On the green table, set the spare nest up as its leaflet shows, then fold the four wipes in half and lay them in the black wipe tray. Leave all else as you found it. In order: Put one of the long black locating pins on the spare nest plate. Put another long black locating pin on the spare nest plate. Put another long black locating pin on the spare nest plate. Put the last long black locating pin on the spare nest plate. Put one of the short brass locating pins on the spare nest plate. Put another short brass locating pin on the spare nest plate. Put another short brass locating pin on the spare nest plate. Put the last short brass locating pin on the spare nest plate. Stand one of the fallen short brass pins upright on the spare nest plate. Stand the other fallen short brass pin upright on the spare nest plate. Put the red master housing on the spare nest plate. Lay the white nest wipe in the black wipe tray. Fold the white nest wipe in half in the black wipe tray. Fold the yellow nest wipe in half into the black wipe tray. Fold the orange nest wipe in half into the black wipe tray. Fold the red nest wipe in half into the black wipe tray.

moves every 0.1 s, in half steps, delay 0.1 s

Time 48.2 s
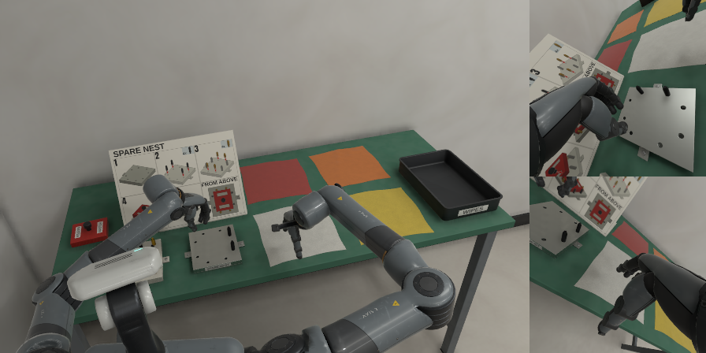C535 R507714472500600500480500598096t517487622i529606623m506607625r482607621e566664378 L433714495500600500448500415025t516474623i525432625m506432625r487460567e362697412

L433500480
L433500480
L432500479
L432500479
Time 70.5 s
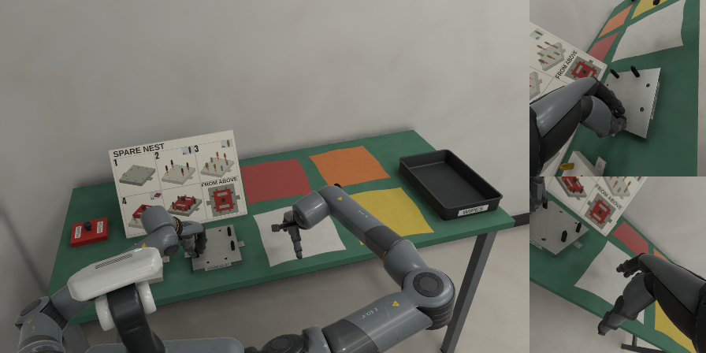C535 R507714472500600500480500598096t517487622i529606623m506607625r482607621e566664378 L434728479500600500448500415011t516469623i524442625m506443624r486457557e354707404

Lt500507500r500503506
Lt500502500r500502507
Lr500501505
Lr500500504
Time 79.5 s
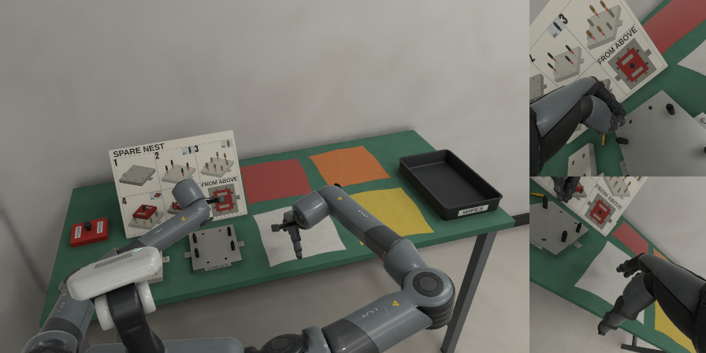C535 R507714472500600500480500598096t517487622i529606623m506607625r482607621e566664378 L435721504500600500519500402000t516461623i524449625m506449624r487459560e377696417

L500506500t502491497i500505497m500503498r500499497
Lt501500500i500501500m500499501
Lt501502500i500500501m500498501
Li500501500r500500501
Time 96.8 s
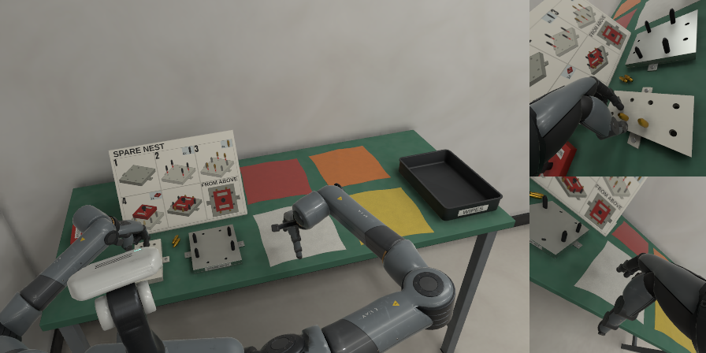C535 R507714472500600500480500598096t517487622i529606623m506607625r482607621e566664378 L387729483500600500448500415012t517473624i525434625m506456575r487460566e334704386

L499506498
hold
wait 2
Lt500494500i499507500
hold
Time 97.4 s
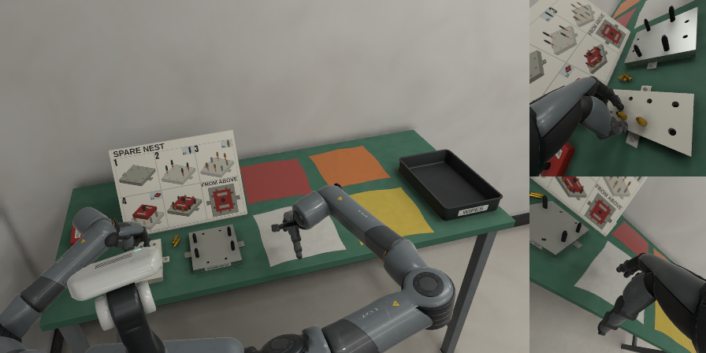C535 R507714472500600500480500598096t517487622i529606623m506607625r482607621e566664378 L387730483500600500448500415012t517473624i525434625m506456575r487460566e334704386

Li499508499
Lt500495500i499508499
Lt500495500i499507500
Lt501498499i500502499m500500499
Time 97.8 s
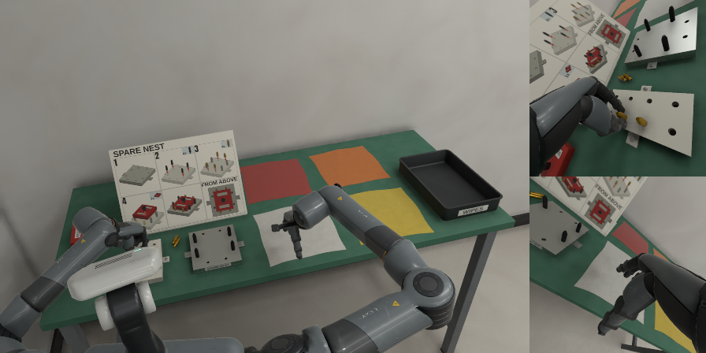C535 R507714472500600500480500598096t517487622i529606623m506607625r482607621e566664378 L387730483500600500448500415002t516468624i524443625m506456575r487460566e334704386

Lt501494498i499506497m500500498r500500499
Lt502490496i499509495m500500497r500500497
Lt502489497i499510496m500500497
Lt502489497i499511496m500500497r500500497
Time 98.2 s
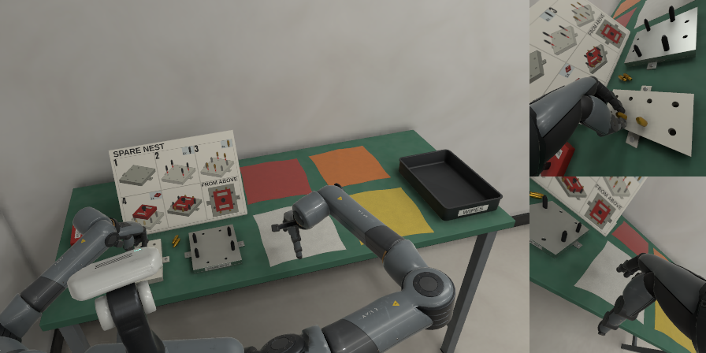C535 R507714472500600500480500598096t517487622i529606623m506607625r482607621e566664378 L387730483500600500448500415000t516466623i524444625m506456574r487460565e334704386

Lm500500497r500500497
Lm500500497
Lm500500497r500500497
L500498500
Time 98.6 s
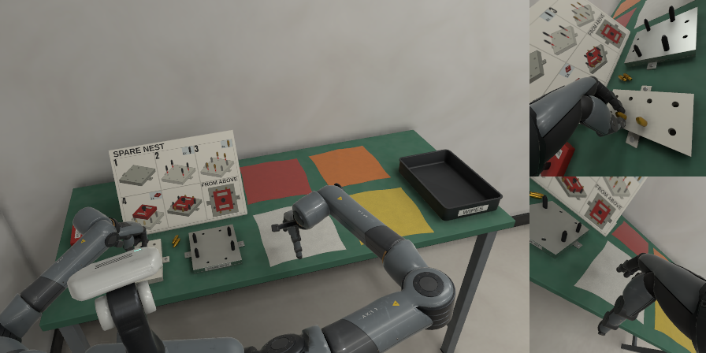C535 R507714472500600500480500598096t517487622i529606623m506607625r482607621e566664378 L387730483500600500448500415000t515466623i524444625m506456570r487459562e334704386

L500496500t503490497m500500497r500500497
L500492500
L500488500
L500484500m500500497r500499499
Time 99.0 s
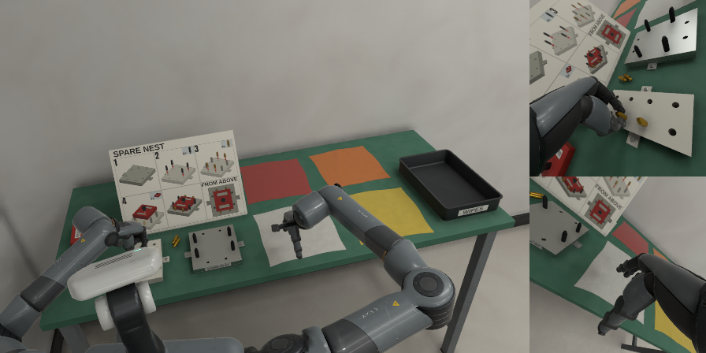C535 R507714472500600500480500598096t517487622i529606623m506607625r482607621e566664378 L387729483500600500448500415000t515466623i524444625m506456566r487459558e334704386

L500482500
L500482500
L500484500t504490497m500499499r500499499
L500488500
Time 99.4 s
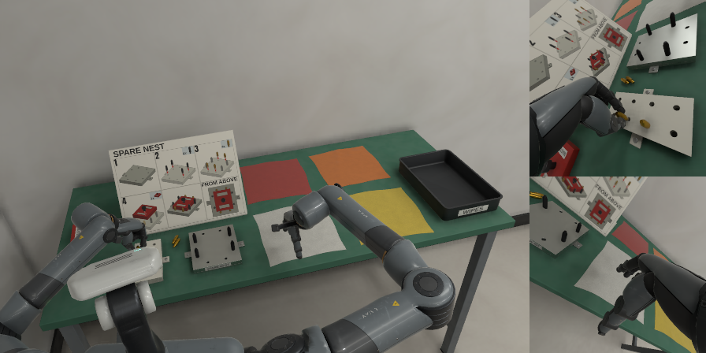C535 R507714472500600500480500598096t517487622i529606623m506607625r482607621e566664378 L387726483500600500448500415000t515466623i524444625m506456564r487459557e334703387

hold
hold
hold
L500494500
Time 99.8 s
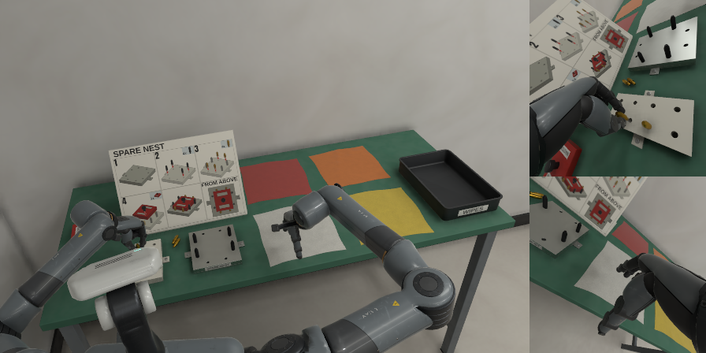C535 R507714472500600500480500598096t517487622i529606623m506607625r482607621e566664378 L387724483500600500448500415000t516466623i524444625m506455563r487458557e334702387

L500488500
L500480500
L500474500
L502464499
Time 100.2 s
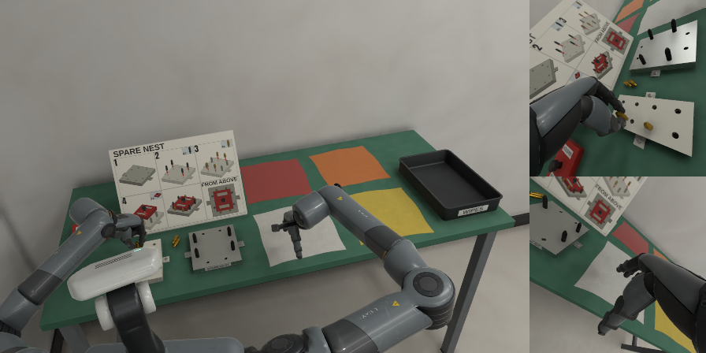C535 R507714472500600500480500598096t517487622i529606623m506607625r482607621e566664378 L387720483500600500448500415000t516466623i524444625m506455563r487458557e334701388

L507460501e501478513
L524470510
L540482518
L551494522
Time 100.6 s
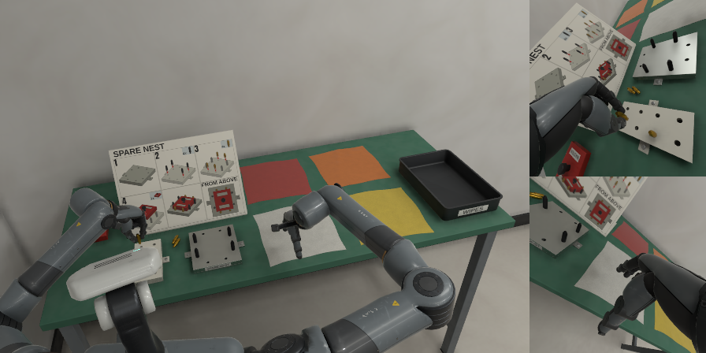C535 R507713472500600500480500598096t517487622i529606623m506607625r482607621e566664378 L391714484500600500448500415000t516466623i524444625m506455563r487458557e335698391

L554498525
L556500524
L555500522
L555500522
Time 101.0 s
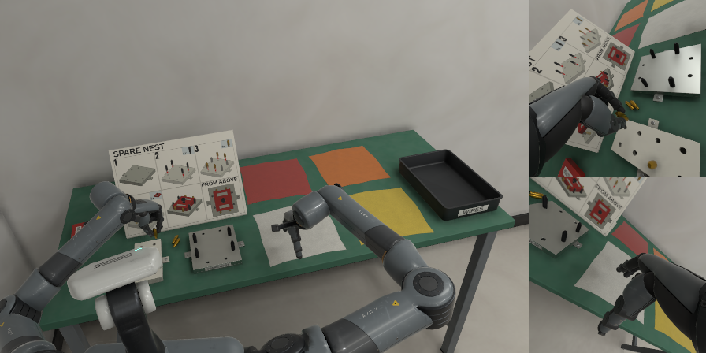C535 R507714472500600500480500598096t517487622i529606623m506607625r482607621e566664378 L403714490500600500448500415000t516466623i524444625m506455563r487458557e342698399

L556500524
L556500524
L556498524
L556498524
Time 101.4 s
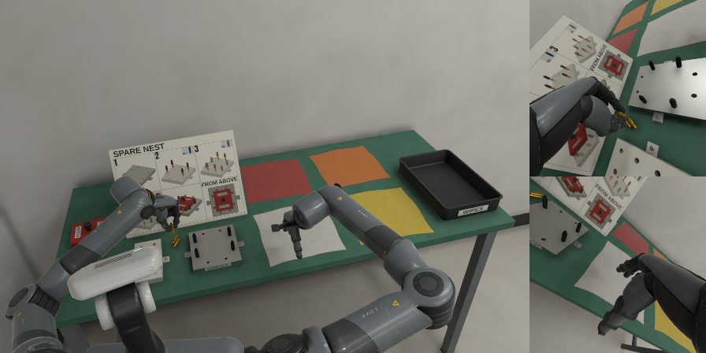C535 R507714472500600500480500598096t517487622i529606623m506607625r482607621e566664378 L415714495500600500448499415000t516466623i524444625m506455563r487458557e351697406

L556500524
L553500523
L555500522
L556498524
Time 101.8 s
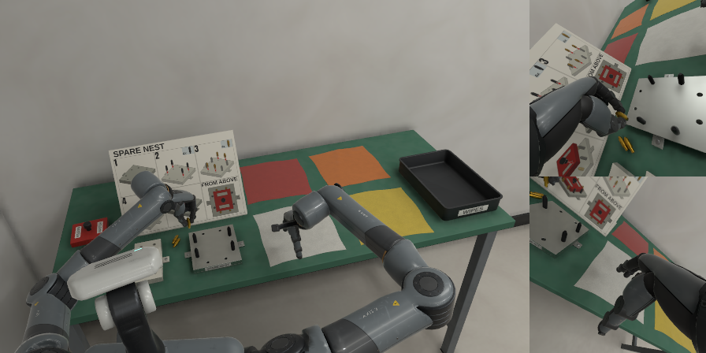C535 R507714472500600500480500598096t517487622i529606623m506607625r482607621e566664378 L429714501500600500448499415000t516466623i524444625m506455563r487458557e363695413

L556498524
L555500522
L555502522
L551502522
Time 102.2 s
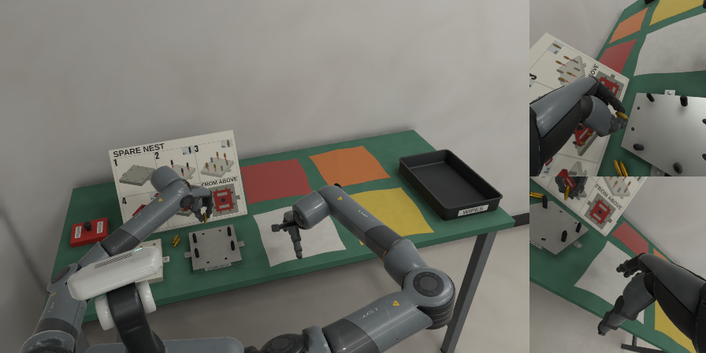C535 R507714472500600500480500598096t517487622i529606623m506607625r482607621e566664378 L441714506500600500448499415000t516466623i524444625m506455563r487458557e375692418

L545508518
L529524512
L511536506
L501538502
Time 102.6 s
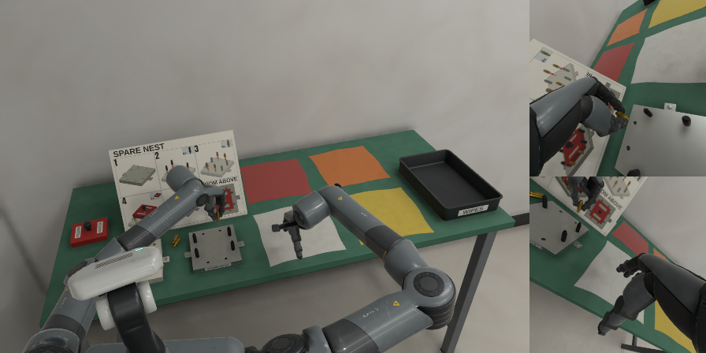C535 R507714472500600500480500598096t517487622i529606623m506607625r482607621e566664378 L448717509500600500448499415000t516466623i524444625m506455563r487458557e381691419

L497530499
L499522498
L500514500
hold
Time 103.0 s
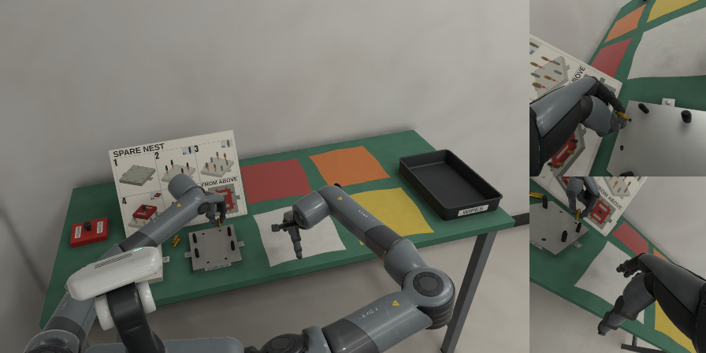C535 R507714472500600500480500598096t517487622i529606623m506607625r482607621e566664378 L448724509500600500448500415000t516466623i524444625m506455563r486458557e381695418

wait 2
L499502498
L500504500
L498506501
L500506500
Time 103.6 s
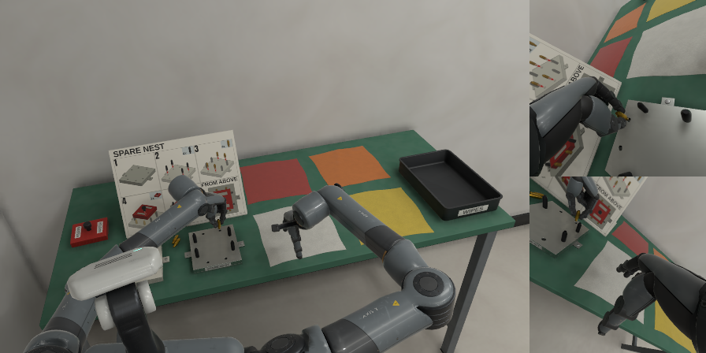C535 R507714472500600500480500598096t517487622i529606623m506607625r482607621e566664378 L448725509500600500448500415000t516466623i524444625m506455563r487458557e381695418

L499506498
L499506498i499512495r500499500
L500506500
L500506500
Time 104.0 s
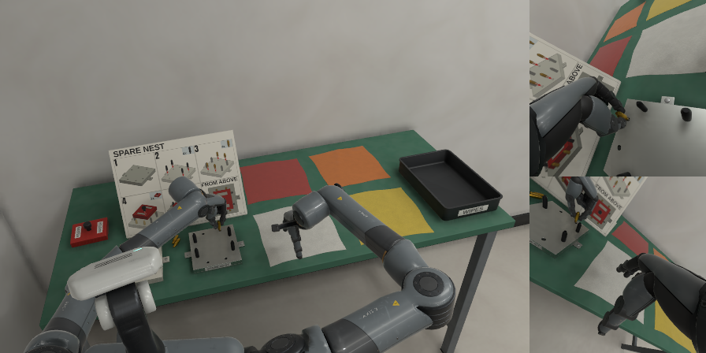C535 R507714472500600500480500598096t517487622i529606623m506607625r482607621e566664378 L448726509500600500448500415000t516466623i524444625m506455563r486458557e381696418

L500506500
L500508500e496498500
L500508500
L500506500
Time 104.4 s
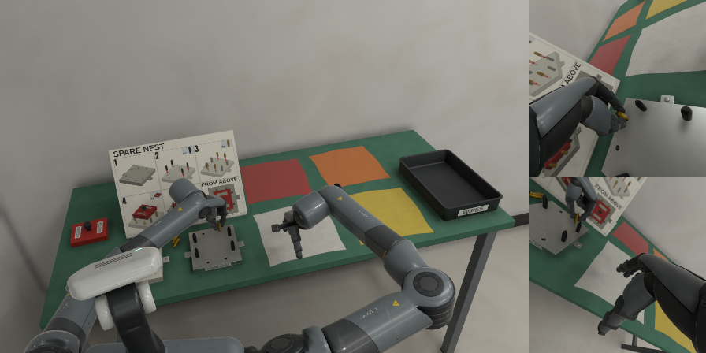C535 R507714472500600500480500598096t517487622i529606623m506607625r482607621e566664378 L448728509500600500448500415000t516466623i524444625m506455563r486457557e381696418

L499506498
L499506498
L500506500
L500508500
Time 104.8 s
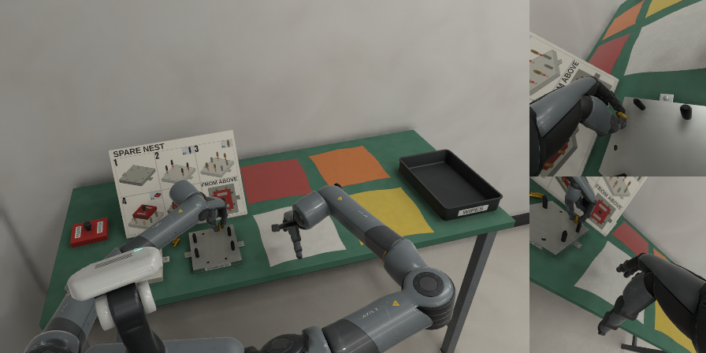C535 R507714472500600500480500598096t517487622i529606623m506607625r482607621e566664378 L448729509500600500448500415000t516466623i524444625m506455563r486457557e381697418

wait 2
Lt503492498i499509497
Lt501497499i500503499
Lt500501500i500499500
Lt500502500i500499500
Lt500502500i500498500
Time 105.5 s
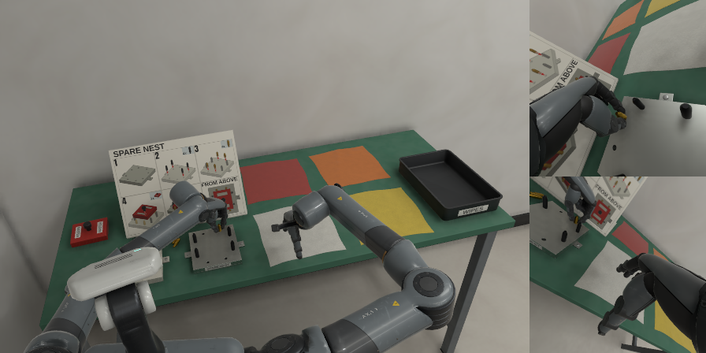C535 R507714472500600500480500598096t517487622i529606623m506607625r482607621e566664378 L448730509500600500448500415001t516467623i524443625m506455563r486457557e381697418

Lt500502500i500498500
Lt501505500i501492500m500500502r500501501
Lt501506500i501488500m500501506r500501505
Lt501506500i501488500m500500506
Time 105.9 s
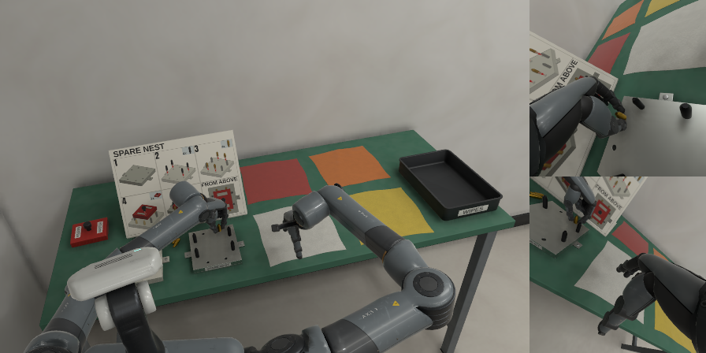C535 R507714472500600500480500598096t517487622i529606623m506607625r482607621e566664378 L448730509500600500448500415005t516470623i525441625m506455563r486457557e381697418

Li501491500m500500506r500501505
Li500494500m500500506r500501505
Lt500499500i500498500m500501506r500502505
Lt500496500i500501500m500501503
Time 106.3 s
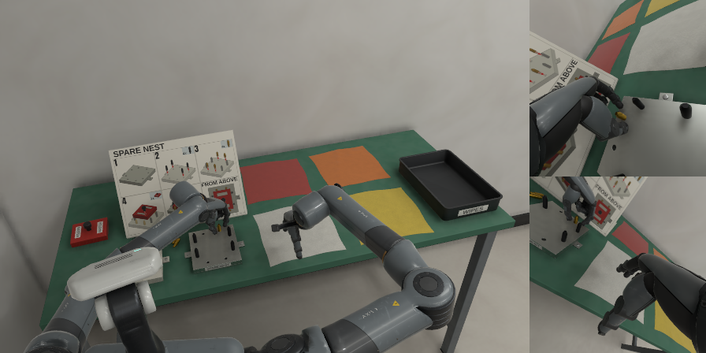C535 R507714472500600500480500598096t517487622i529606623m506607625r482607621e566664378 L448730509500600500448500415016t517475623i526430624m506456571r487459563e381697418

Lt501492499i500506499m500500499r500501500
Lt501489498i499510498m500500497r500500497
L500500500t501491498m500500497
L500496500i499505499m500500497r500500497
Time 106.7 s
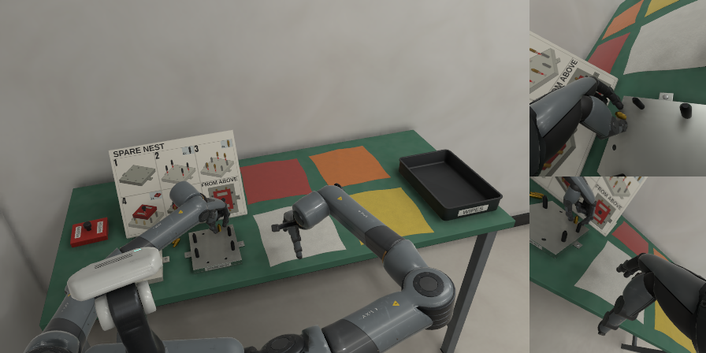C535 R507714472500600500480500598096t517487622i529606623m506607625r482607621e566664378 L448730509500600500448500415007t517468623i525435623m506456573r487460565e381697418

L500490500t499509502i500496502m500500503r500500503
L500482500t499512502
L500484500t499510502i500495502
Lt500503501
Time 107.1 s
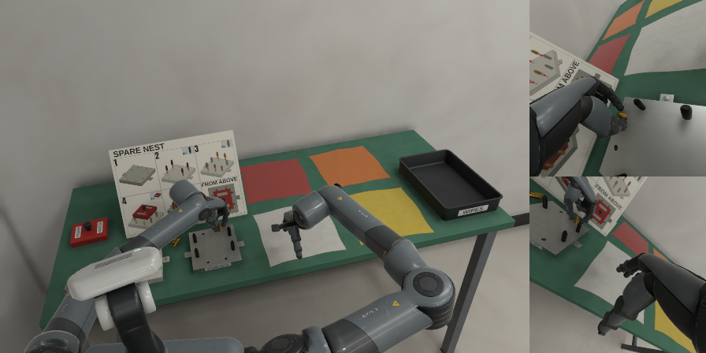C535 R507714472500600500480500598096t517487622i529606623m506607625r482607621e566664378 L448728509500600500448500415009t517471623i525435624m506457574r487460566e381696418

Lt500499500
hold
L500496500
L500492500
L500484500
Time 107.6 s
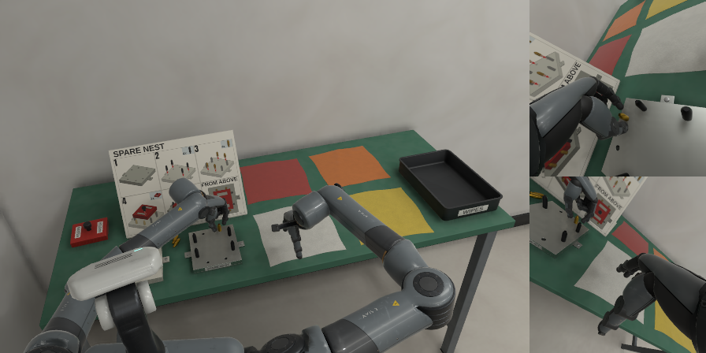C535 R507714472500600500480500598096t517487622i529606623m506607625r482607621e566664378 L448727509500600500448500415013t517474624i525433625m506456575r487460567e381696418

L500476500
L500468500
L499460498
L491460493500498500500
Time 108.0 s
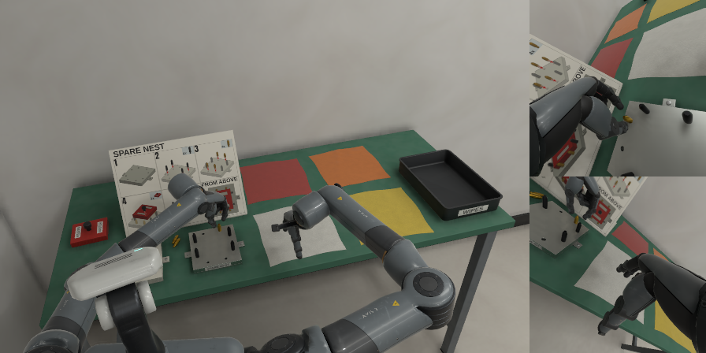C535 R507714472500600500480500598096t517487622i529606623m506607625r482607621e566664378 L448722509500600500448500415013t517474624i525433625m506456575r487460567e381694419

L479466485500494500500
L461480475500488500500
L444492465500484500500
L433500459500482500500
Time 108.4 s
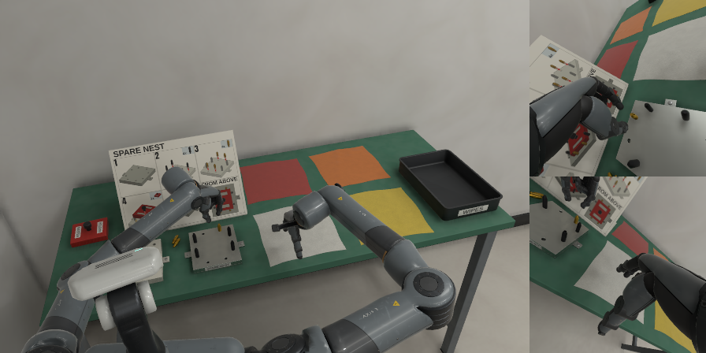C535 R507714472500600500480500598096t517487622i529606623m506607625r482607621e566664378 L443715506500600500452500412013t517474624i525433625m506456575r487460567e376693418

L431502455498482501500
L431502455498480501500
L432502457498480501500e438512466
L432502457498480501500
